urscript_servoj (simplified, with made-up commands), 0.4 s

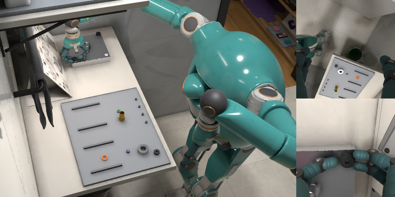R joints 57 83 -48 78 -90 84 -166, 473 -519 35, -1 0 -100, 100 -9 -1, 24, tips 0 -21 129, 12 20 131, -12 20 131. L joints 112 96 -64 115 -58 109 66, 339 320 319, -1 0 -100, 96 26 -1, 126, tips 0 75 145, 12 -74 147, -12 -74 147. Torso joints 468. Base. Camera 849 885 1350, -33 -59 -74, -90 42 6
right: servoj([0.9963, 1.4473, -0.8377, 1.3609, -1.5704, 1.4724, -2.9039])
right: rq_move(207)
right: set_thumb([0.000, -0.021, 0.129])
right: set_index([0.012, 0.020, 0.131])
right: set_middle([-0.012, 0.020, 0.131])
left: servoj([1.9604, 1.6703, -1.1200, 2.0001, -1.0130, 1.9111, 1.1585])
left: rq_move(0)
left: set_thumb([0.000, 0.075, 0.145])
left: set_index([0.012, -0.074, 0.147])
left: set_middle([-0.012, -0.074, 0.147])
set_torso([0.468])
set_base([0.000, 0.000, 0.0000])

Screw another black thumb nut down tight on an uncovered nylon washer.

right: servoj([1.0073, 1.4482, -0.8529, 1.3536, -1.5642, 1.4680, -2.8562])
right: rq_move(233)
right: set_thumb([0.000, -0.016, 0.129])
right: set_index([0.012, 0.013, 0.131])
right: set_middle([-0.012, 0.012, 0.131])
